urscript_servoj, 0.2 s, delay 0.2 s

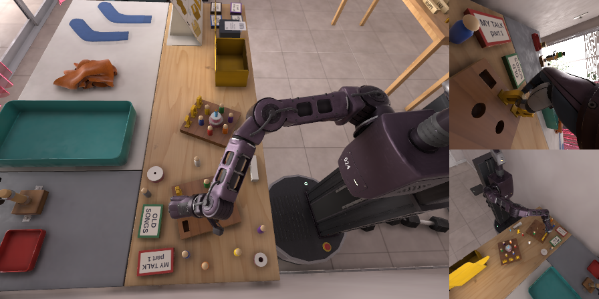R joints 96 1 -116 64 58 -69 61, 642 4 74, 9 -43 -90, 99 14 4, 3, tips 13 29 105, 13 51 105, 6 38 53, -8 35 47, -18 35 43. Torso joints 551. Camera 554 181 775, -10 -46 -88, -99 14 4
servoj([1.6677, 0.0229, -2.0197, 1.1256, 1.0048, -1.2052, 1.0671])
rq_move(245)
set_thumb([0.013, 0.029, 0.105])
set_index([0.013, 0.051, 0.105])
set_middle([0.006, 0.038, 0.053])
set_ring([-0.008, 0.035, 0.047])
set_little([-0.018, 0.035, 0.043])
set_torso([0.551])

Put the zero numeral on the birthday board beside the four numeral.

servoj([1.6791, 0.0197, -2.0118, 1.1314, 1.0126, -1.2178, 1.0638])
rq_move(218)
set_thumb([0.013, 0.022, 0.105])
set_index([0.013, 0.056, 0.105])
set_middle([0.006, 0.037, 0.057])
set_ring([-0.008, 0.034, 0.052])
set_little([-0.018, 0.033, 0.046])
